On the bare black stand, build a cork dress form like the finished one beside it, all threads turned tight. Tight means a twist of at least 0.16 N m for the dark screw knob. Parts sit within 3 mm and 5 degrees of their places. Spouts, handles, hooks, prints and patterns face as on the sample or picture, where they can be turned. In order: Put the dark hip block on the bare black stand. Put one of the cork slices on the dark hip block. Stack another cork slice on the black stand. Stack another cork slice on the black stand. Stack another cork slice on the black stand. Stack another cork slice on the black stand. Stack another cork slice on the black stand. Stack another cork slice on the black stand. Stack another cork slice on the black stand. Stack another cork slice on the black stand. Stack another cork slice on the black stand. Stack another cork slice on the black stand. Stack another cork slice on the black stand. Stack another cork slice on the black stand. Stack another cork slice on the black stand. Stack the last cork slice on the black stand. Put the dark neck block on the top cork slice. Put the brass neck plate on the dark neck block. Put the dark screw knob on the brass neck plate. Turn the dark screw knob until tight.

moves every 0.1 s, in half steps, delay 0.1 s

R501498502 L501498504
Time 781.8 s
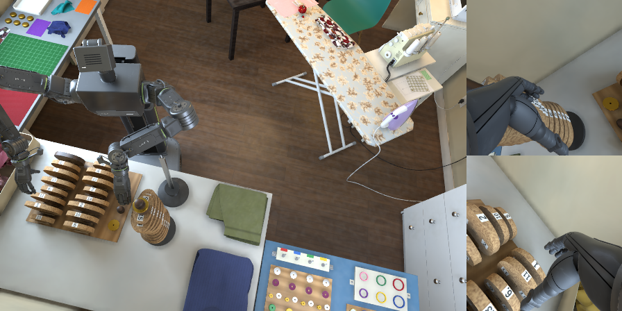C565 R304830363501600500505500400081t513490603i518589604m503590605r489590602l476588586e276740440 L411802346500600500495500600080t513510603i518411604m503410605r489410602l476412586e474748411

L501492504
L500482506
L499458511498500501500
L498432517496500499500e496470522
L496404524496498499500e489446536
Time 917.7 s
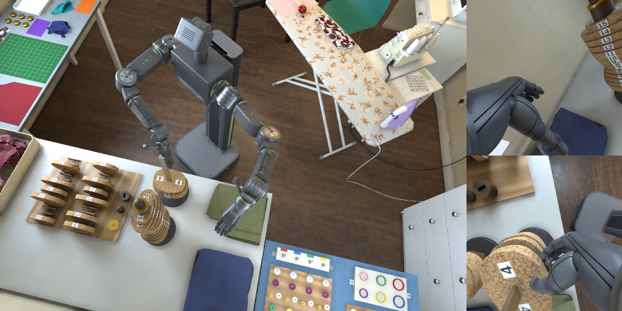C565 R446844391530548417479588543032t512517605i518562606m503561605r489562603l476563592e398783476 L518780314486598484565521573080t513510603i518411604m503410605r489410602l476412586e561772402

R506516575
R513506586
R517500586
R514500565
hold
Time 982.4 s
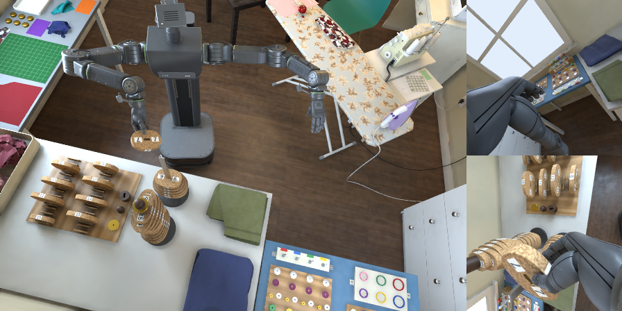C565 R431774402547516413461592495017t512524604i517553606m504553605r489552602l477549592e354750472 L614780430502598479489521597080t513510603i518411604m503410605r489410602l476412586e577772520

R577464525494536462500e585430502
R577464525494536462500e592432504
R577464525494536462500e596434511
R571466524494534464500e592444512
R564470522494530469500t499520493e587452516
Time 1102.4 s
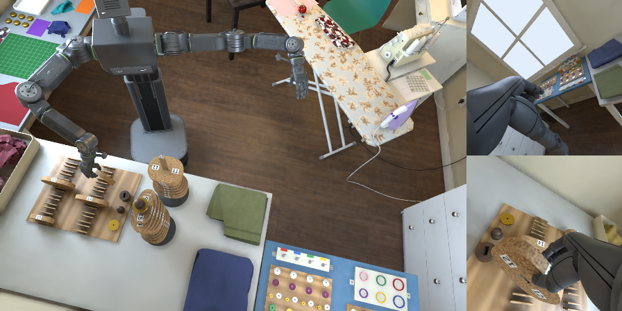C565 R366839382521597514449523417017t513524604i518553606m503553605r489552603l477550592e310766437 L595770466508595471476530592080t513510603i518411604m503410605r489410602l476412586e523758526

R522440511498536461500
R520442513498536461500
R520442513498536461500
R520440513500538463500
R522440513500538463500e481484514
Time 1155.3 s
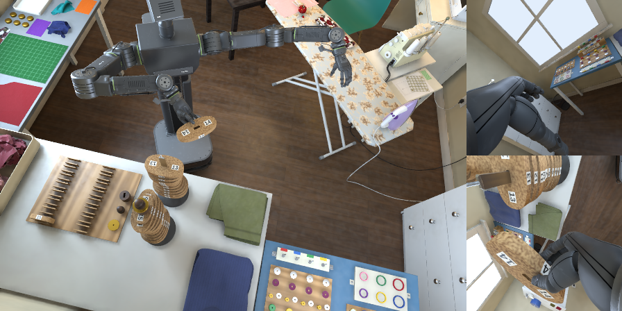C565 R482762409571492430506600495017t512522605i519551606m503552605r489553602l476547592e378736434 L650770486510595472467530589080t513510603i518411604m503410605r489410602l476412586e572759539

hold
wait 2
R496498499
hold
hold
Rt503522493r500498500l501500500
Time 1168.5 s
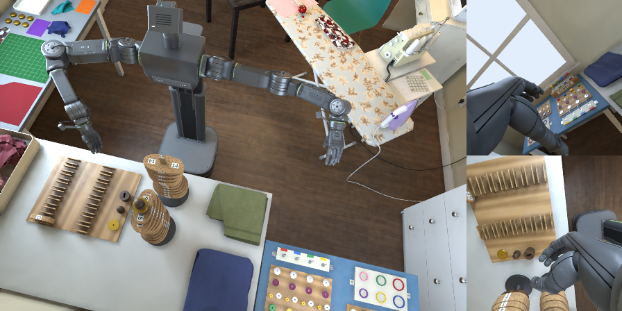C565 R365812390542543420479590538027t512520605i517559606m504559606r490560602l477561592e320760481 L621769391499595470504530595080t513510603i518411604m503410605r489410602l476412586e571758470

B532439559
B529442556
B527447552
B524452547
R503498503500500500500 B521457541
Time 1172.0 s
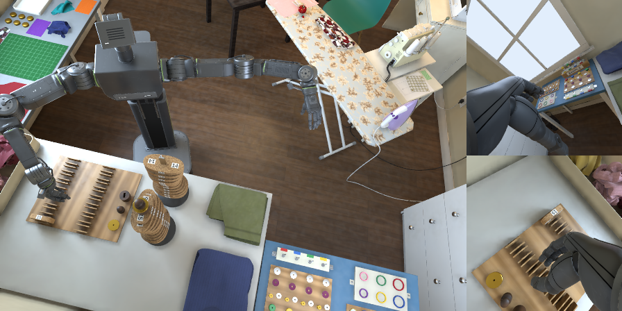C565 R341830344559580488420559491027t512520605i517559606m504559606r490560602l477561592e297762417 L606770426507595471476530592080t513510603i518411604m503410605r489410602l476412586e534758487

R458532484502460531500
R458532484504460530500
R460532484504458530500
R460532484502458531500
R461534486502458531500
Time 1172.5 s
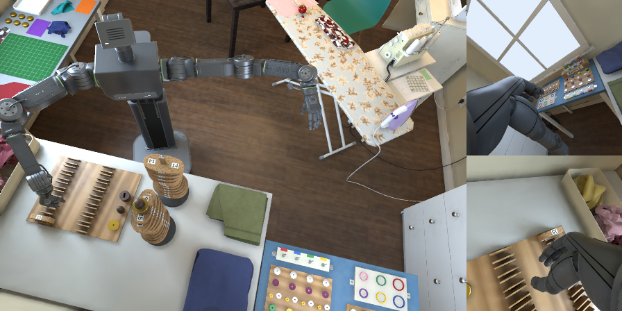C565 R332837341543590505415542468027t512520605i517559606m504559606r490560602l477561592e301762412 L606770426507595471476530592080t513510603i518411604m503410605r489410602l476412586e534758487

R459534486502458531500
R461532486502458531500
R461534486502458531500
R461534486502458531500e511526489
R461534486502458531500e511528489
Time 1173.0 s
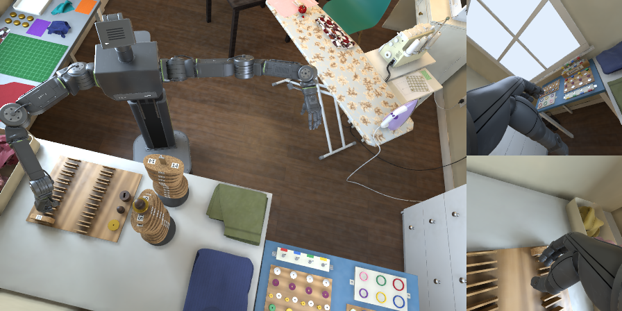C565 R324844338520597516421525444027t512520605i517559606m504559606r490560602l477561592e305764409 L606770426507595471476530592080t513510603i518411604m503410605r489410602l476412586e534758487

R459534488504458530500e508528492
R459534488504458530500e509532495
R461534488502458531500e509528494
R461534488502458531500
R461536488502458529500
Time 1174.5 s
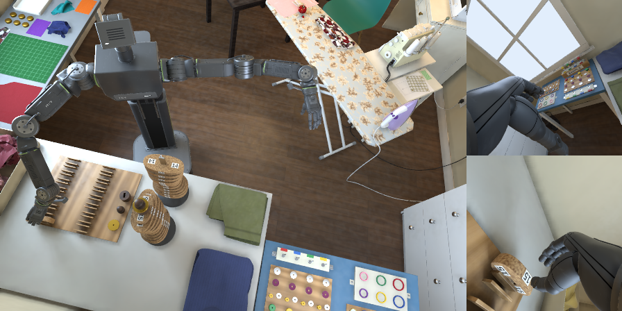C565 R302863330452587510480500402027t512520605i517559606m504559606r490560602l477561592e308778407 L606770426507595471476530592080t513510603i518411604m503410605r489410602l476412586e534758487

hold
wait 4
R501500502
hold
hold
R495516505499500498500
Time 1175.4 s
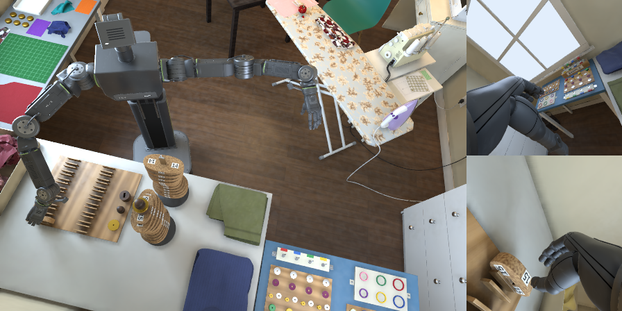C565 R302863330451587509481499402027t512520605i517559606m504559606r490560602l477561592e309778407 L606770426507595471476530592080t513510603i518411604m503410605r489410602l476412586e534758487

R489532507
R486548508501500498500
R484556509
R483552507
R487546506
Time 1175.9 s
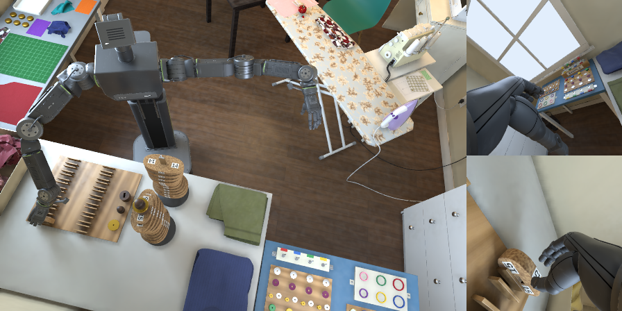C565 R300872331452587510481500402027t512520605i517559606m504559606r490560602l477561592e311783406 L606770426507595471476530592080t513510603i518411604m503410605r489410602l476412586e534758487

R489534505
R493522504
hold
hold
hold
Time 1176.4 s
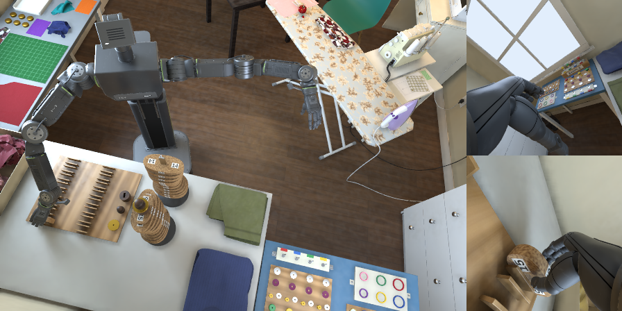C565 R298877331452587510481500402027t512520605i517559606m504559606r490560602l477561592e313787406 L606770426507595471476530592080t513510603i518411604m503410605r489410602l476412586e534758487

Rt500503500i500496500m500496500r500497500l500497500
Rt500505500i500494500m500494500r500495500l500495500
Rt500505500i500493500m500494500r500495500l500495500
Rt500505500i500493500m500494500r500495500l500495500
Rt501505499i500496499m500498499r500493500l500493500
Rt501513496i500493497m500497498
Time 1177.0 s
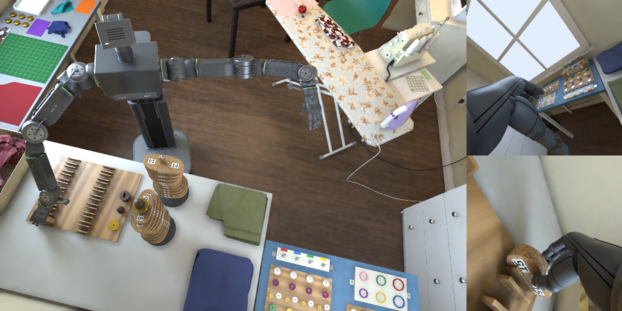C565 R298876331452587510481500402019t512522605i517554606m504554606r490554602l477555592e313787406 L606770426507595471476530592080t513510603i518411604m503410605r489410602l476412586e534758487

R499502502t502521492i500490495m500496497r500497499
Rt502523492i500490496m500495498r500496499
Ri500488496m500494498l500499500
Rr501496498
Rr501495498
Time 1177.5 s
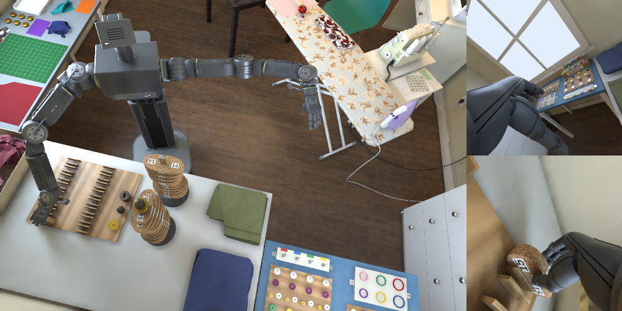C565 R298877331452587510481500402017t513524604i518553605m503553605r489553603l477550592e313787406 L606770426507595471476530592080t513510603i518411604m503410605r489410602l476412586e534758487

hold
Rr500497499
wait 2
R497494503
R497488503
R499474502499500498500
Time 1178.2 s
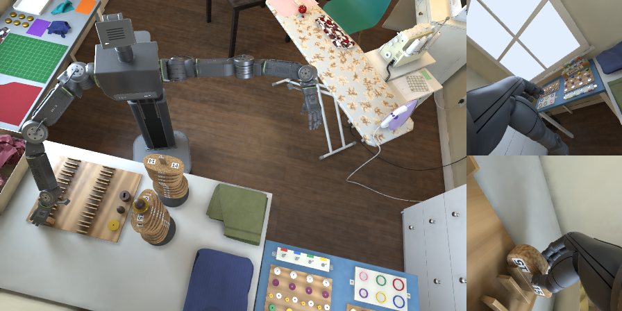C565 R298876331452587510481500402017t513524604i518553605m503553605r489553603l476549592e313787406 L606770426507595471476530592080t513510603i518411604m503410605r489410602l476412586e534758487

R501460504499502498500
R512444507498506494500
R524430512497512488500
R542420518497520480500
R555414526496526472500
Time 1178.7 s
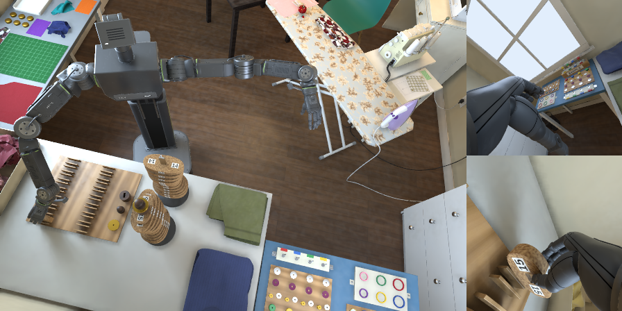C565 R301867332456589510477500403017t513524604i518553605m503553605r489552602l476549592e308781407 L606770426507595471476530592080t513510603i518411604m503410605r489410602l476412586e534758487

R567410532495532468500
R574408534494534464500
R578408535494536462500
R578408537496538462500
R580406536496538462500
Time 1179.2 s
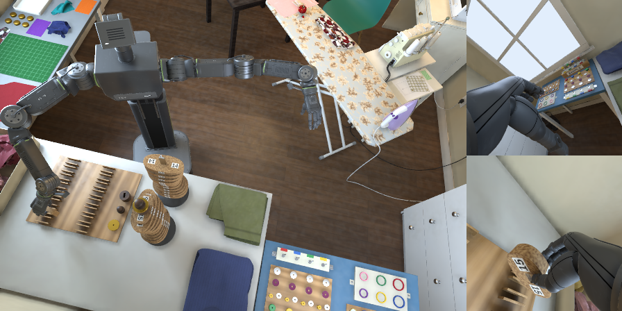C565 R315850338479597513457503410017t513524604i518553605m503553605r489552602l476549592e301771413 L606770426507595471476530592080t513510603i518411604m503410605r489410602l476412586e534758487

R578406537496538462500t500522492r501496498
R578408537496538462500
R578408537496536462500e492466510
R578408537496538462500e494458510
R579408539494538462500i499488496r500497499e498446509
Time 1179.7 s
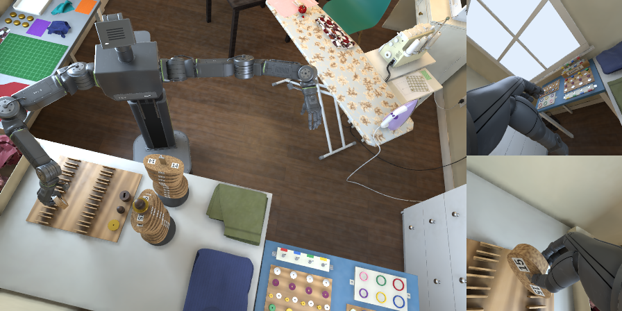C565 R334829346511599511436515424017t513524604i518553605m503553605r490552602l476549592e297764417 L606770426507595471476530592080t513510603i518411604m503410605r489410602l476412586e534758487

R579408539496538462500e502440508
R579410539496536462500e504444507
R579410539496536462500e506444507
R579410539496538462500e506452507
R579410539496538462500e508446508
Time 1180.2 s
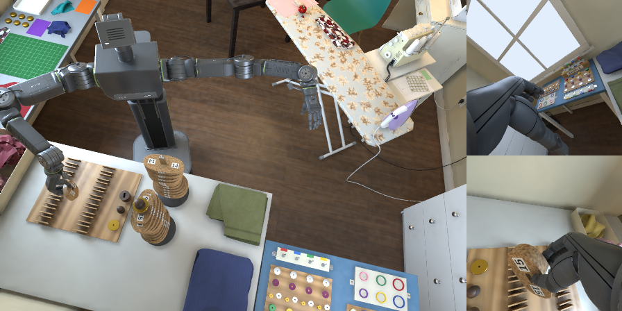C565 R351811353537593500425530441017t513524604i518553605m503553605r490552602l476549592e297753419 L606770426507595471476530592080t513510603i518411604m503410605r489410602l476412586e534758487

R579412540494538462500e510450508
R582416544494536462500e514448506
R584424548494536462500e514450506
R585430553496536462500e516456504
R588438557496538462500e517460502
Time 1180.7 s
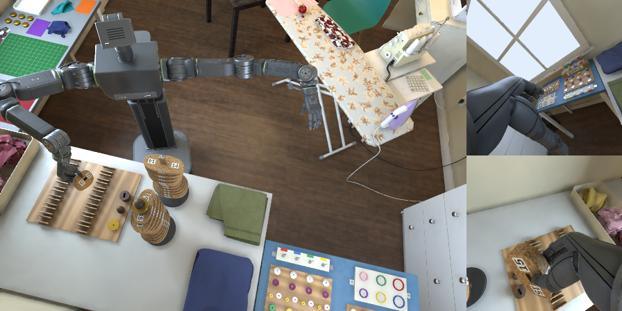C565 R366796360556582486422546457017t513524604i518553605m503553605r490552602l476549592e298745421 L606770426507595471476530592080t513510603i518411604m503410605r489410602l476412586e534758487

R589442561495538460500
R590446563495538460500
R590448565495536460500
R593448566494536462500
R593448566494536462500
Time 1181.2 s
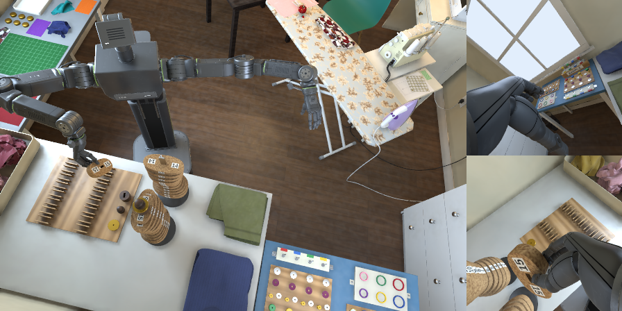C565 R385785371569565467428564475017t513524604i518553605m503553605r490552602l476549592e302738420 L606770426507595471476530592080t513510603i518411604m503410605r489410602l476412586e534758487

R595448565494538462500e556446485
R595450565495536460500e565440486
R595450565495536460500
R594452563495536460500
R595456561494536462500t499521492m501495498
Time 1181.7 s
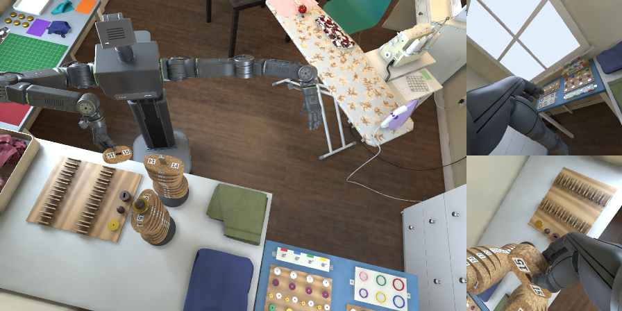C565 R404774383572545446442580489017t513524604i518553605m503553605r490552602l476549592e313727418 L606770426508595471476530592080t513510603i518411604m503410605r489410602l476412586e534758487

R596464555494536462500
R597472550494536462500e615444496
R598478546493536460500e620448500
R599482545493536460500e629450508
R599482545493536460500e634446528
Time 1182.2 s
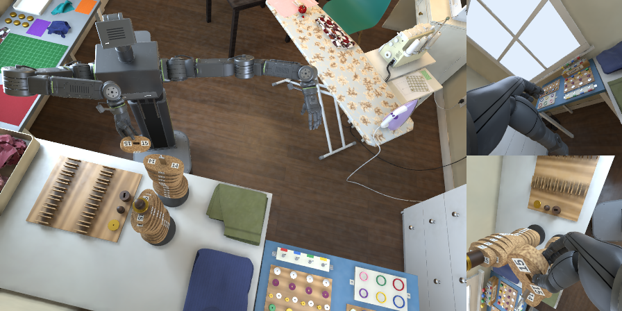C565 R423767392564524427462592497017t512524604i518553605m504553605r490553602l476549592e333715416 L606770426508595471476530592080t513510603i518411604m503410605r489410602l476412586e534758487

R599484543493536460500e638450541
R598484542494536462500e637460546
R598484540494534462500e632476543
R591484537494532464500e622494531
R582486534495528468500e607506520
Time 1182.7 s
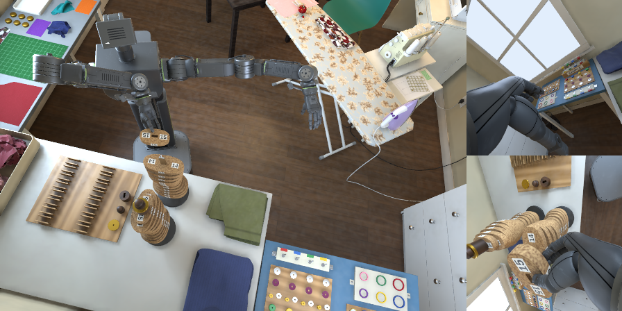C565 R443763399547506412486599500017t512524604i518553605m504553605r490553602l476549592e360706423 L606770426508595471476530592080t513510603i518411604m503410605r489410602l476412586e534758487

R561490527497522474500
R541492520497516482500
R520496511
hold
R501498504499500498500
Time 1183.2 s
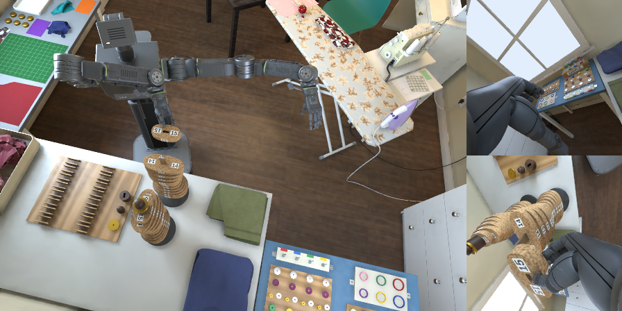C565 R454762403535498406500600498017t512524604i518553605m504553605r490553602l476549592e376707426 L606770426507595471476530592080t513510603i518411604m503410605r489410602l476412586e534758487

hold
hold
hold
R493500489
R489502474498500501500
R484506448499502502500e485526461
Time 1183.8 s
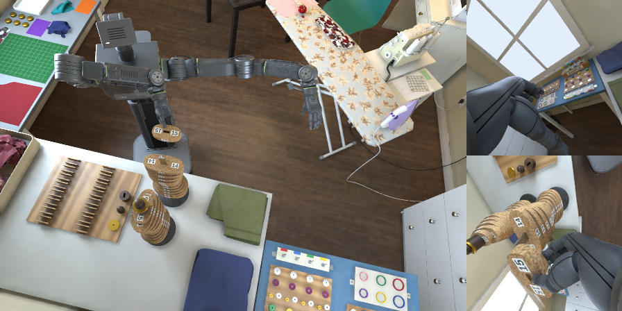C565 R454762403536498407501600498017t512524604i518553605m504553605r490553602l476549592e376707426 L606770426507595471476530592080t513510603i518411604m503410605r489410602l476412586e534758487

R480508427497502503500e479536448
R477510417497502503500e478530456
R478510419497502503500e480516472
R480508435t501521493e485508483
R485508454
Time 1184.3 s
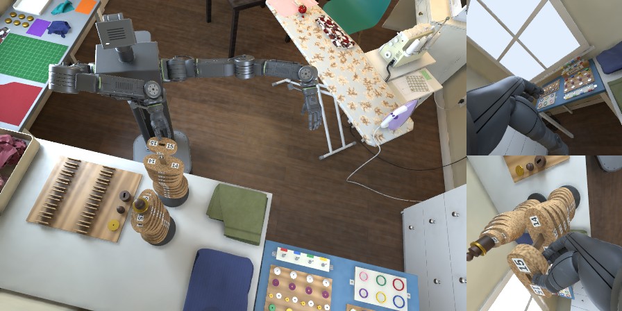C565 R451764387534497406499600496017t512524604i518553605m504553605r490553602l476549592e371712418 L606770426507595471476530592080t513510603i518411604m503410605r489410602l476412586e534758487

R490510472
R494512485
R496516493
R496518499
R496524501
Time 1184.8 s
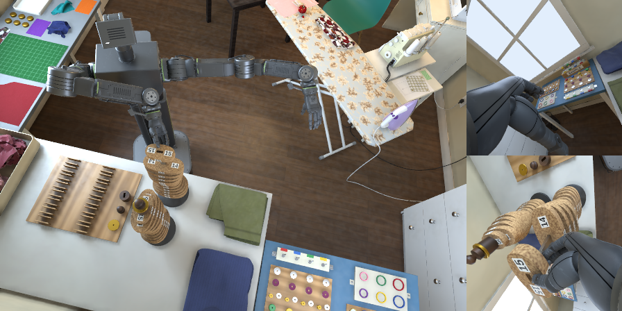C565 R450766382534497406498600496017t512524604i518553605m504553605r490553602l476549592e370713416 L606770426507595471476530592080t513510603i518411604m503410605r489410602l476412586e534758487

R497528503
R497532503
R497534503e514524482
R496536501e512530476
R497536503e512534474
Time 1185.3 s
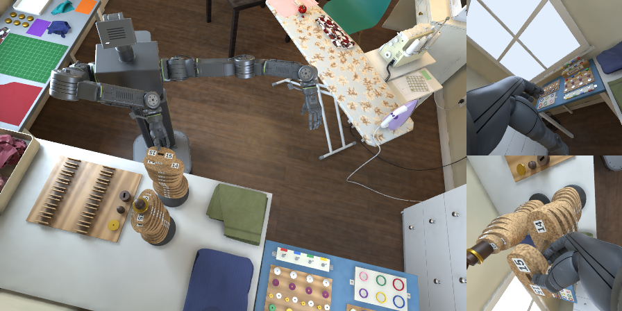C565 R450772383534497406498600496017t512524604i518553605m504553605r490553602l476549592e372715415 L606770426507595471476530592080t513510603i518411604m503410605r489410602l476412586e534758487

R496530501e510532475
R497522503e506530478
hold
hold
hold
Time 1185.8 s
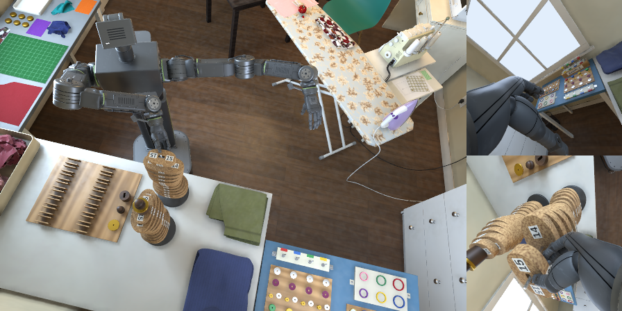C565 R450777383534497406499600496017t512524604i518553605m504553605r490553602l476549592e373721410 L606770426507595471476530592080t513510603i518411604m503410605r489410602l476412586e534758487

hold
R498502501e504510493
R498504501e503516489
R496506501e503516489
R497508503
R497508503
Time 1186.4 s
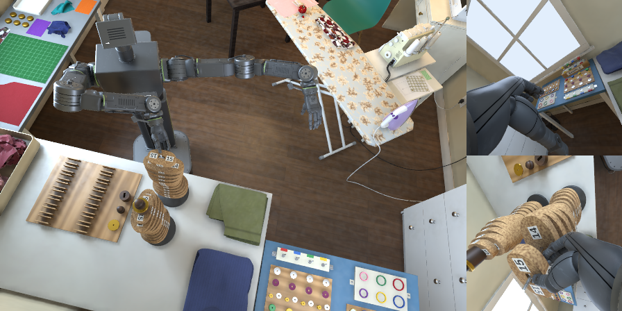C565 R450778382534497406498600496017t512524604i518553605m504553605r490553602l476549592e373724408 L606770426507595471476530592080t513510603i518411604m503410605r489410602l476412586e534758487

R497508503502500501500t501516495i499491497m500496499
R497506503511500503500t500506499i500497500m500499500r500499500e504494505
R497506503523500508500t500499500i500501500m500501500r500501500e501486510
R496502501532502510500t500499500i500501500m500501500r500502500l500502500
R499498502537502513500t500499500i500502500m500502500r500502500l500503500
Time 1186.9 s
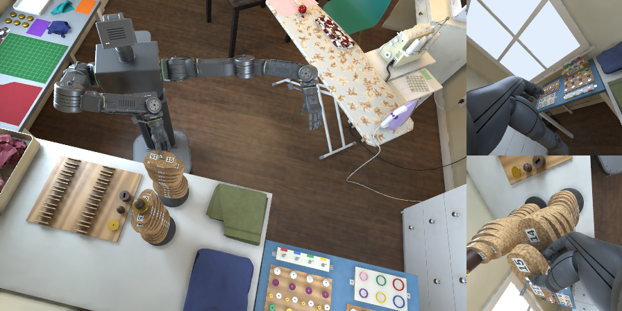C565 R450780383534502406497600501019t513522605i518554606m504554606r490553602l476549592e373723408 L606770426507595471476530592080t513510603i518411604m503410605r489410602l476412586e534758487

R497496503539502514500t500498500i500502500m500502500r500503500l500504500e492496502
R497496505541500514500t500495500i500505500m500505500r500506500l500507500e496490507
R496498507541500514500i500505500m500505500r500506500l499511500
R495500512537500513500t500497500l500509500
R492506517530500511500t500499500e503506495
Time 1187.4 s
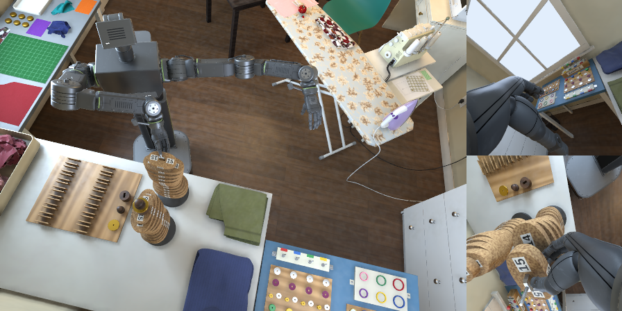C565 R449781383532530410487595527029t513518605i518560606m504560606r489560602l476558592e371721409 L606770426507595471476530592080t513510603i518411604m503410605r489410602l476412586e534758487

R489514522523500508500l501502500e507500502
R487526528516502506500e509492510
R485534535511502503500e511492509
R488528530
Rt500501500i500502500
